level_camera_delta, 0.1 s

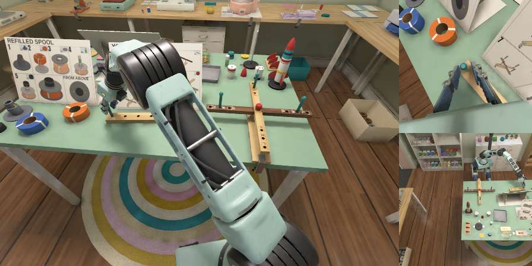R -396 520 629, -49 84 25, 47 1 88, 34. Base. Camera 598, 0 74 68, 100 0 0

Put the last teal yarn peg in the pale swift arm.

R500517500500500500500 B500500500
